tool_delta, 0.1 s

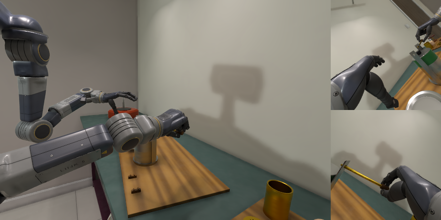R 52 171 521, 46 67 58, 51 -74 45, 9, tips 14 34 124, 23 57 126, 6 58 125, -10 43 56, -22 42 51. L -200 148 820, 74 68 -6, -66 73 18, 96, tips 15 18 119, 21 -112 120, 4 -113 122, -13 -113 118, -28 -110 98. Base. Camera 360, 0 18 98, 100 -2 0

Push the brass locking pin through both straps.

R519499501500500500491t505526490i497485494m499489495r500499500l501499501 L500500500t500500500r500500500l500500500 B500500500
